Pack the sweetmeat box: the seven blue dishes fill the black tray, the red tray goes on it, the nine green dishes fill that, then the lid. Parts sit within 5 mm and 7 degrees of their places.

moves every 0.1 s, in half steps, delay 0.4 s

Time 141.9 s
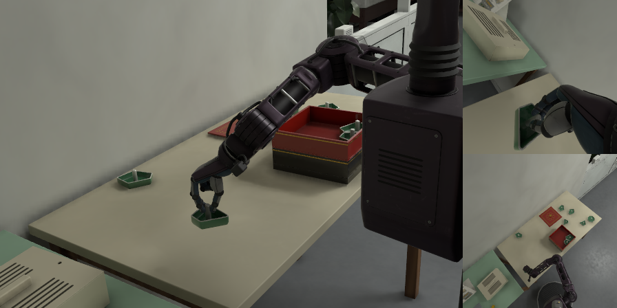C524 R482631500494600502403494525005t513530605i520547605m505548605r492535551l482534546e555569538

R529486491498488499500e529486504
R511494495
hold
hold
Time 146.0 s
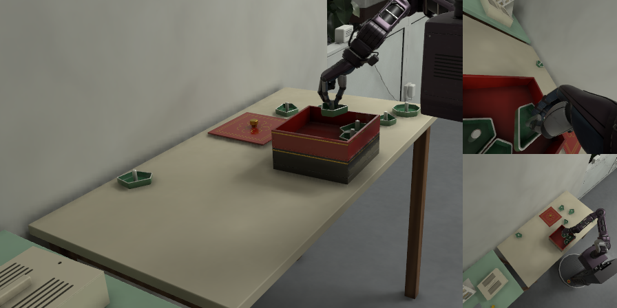C524 R561622622495600500400495501005t513530604i520547605m505548605r492535551l482534546e633561670

B501495500
hold
hold
hold
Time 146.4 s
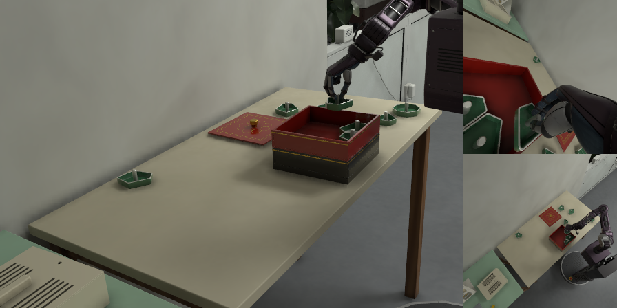C524 R565622632495600500400495501005t513530604i520547605m505548605r492535551l482534546e637561678

hold
hold
hold
hold
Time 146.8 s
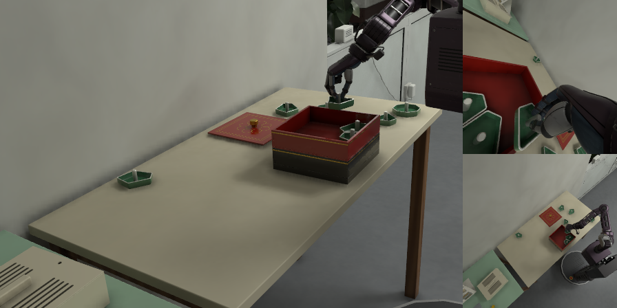C524 R566622632495600500400495501005t513530604i520547605m505548605r492535551l482534546e637561678

R497504493500502500500
R495512489500502503500
R497524490
R499534494
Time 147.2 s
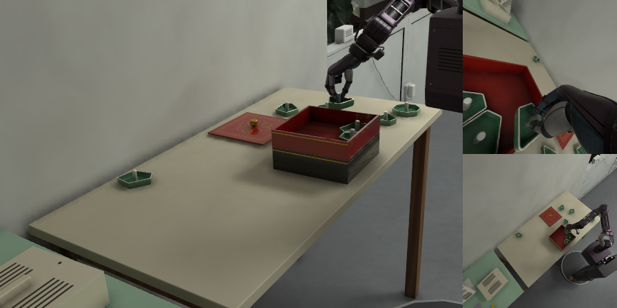C524 R566622632495600500400495501005t513530604i520547605m505548605r492535551l482534546e637561678

R500540497
R500538497
R500534497
R500528497
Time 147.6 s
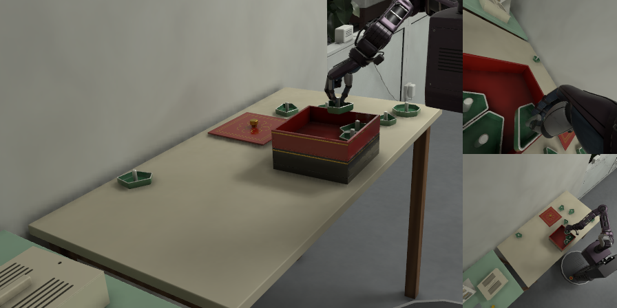C524 R565627631494600500400494502005t513530604i520547605m505548605r492535551l482534546e635565678

R501524498
R501522498m500497499
R500518497e496508499
R500514497
